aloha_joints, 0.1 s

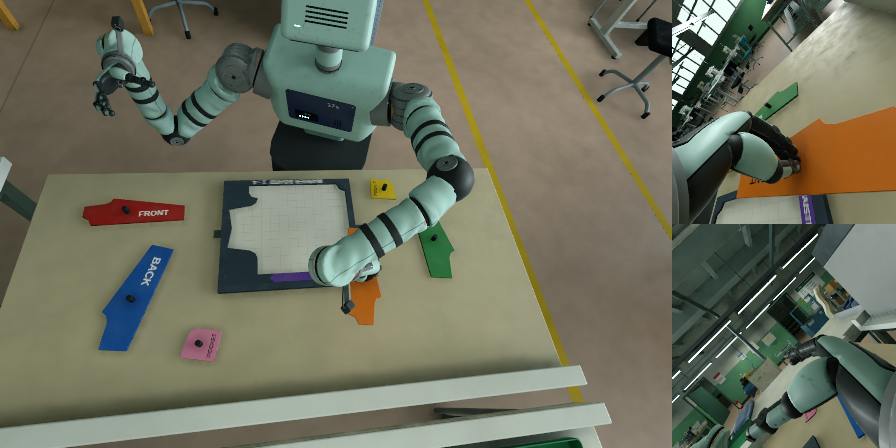R joints 29 39 66 137 -118 99 -121, 373 -351 1165, 39 91 10, 92 -40 3, 81, tips 13 -10 103, 18 89 104, 3 89 105. L joints 118 47 -106 78 -120 141 -57, 533 211 915, -3 0 -100, 65 -76 -2, 6, tips 13 -30 104, 20 -47 106, 5 -50 105. Torso joints 156. Base. Camera 833 121 1692, -48 -1 -88, -22 97 11
[2.056, 0.818, -1.854, 1.360, -2.086, 2.460, -0.995, 0.07, 0.013, -0.030, 0.104, 0.020, -0.047, 0.106, 0.005, -0.050, 0.105, 0.506, 0.675, 1.151, 2.385, -2.052, 1.731, -2.116, 1.00, 0.013, -0.010, 0.103, 0.018, 0.089, 0.104, 0.003, 0.089, 0.105, 0.156, 0.000, 0.000, 0.000]

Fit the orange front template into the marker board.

[2.009, 0.782, -1.792, 1.272, -2.019, 2.534, -0.822, 0.00, 0.014, -0.041, 0.101, 0.019, -0.042, 0.103, 0.005, -0.042, 0.102, 0.506, 0.675, 1.152, 2.385, -2.052, 1.730, -2.117, 1.00, 0.013, -0.010, 0.103, 0.018, 0.089, 0.104, 0.003, 0.089, 0.105, 0.156, 0.000, 0.000, 0.000]
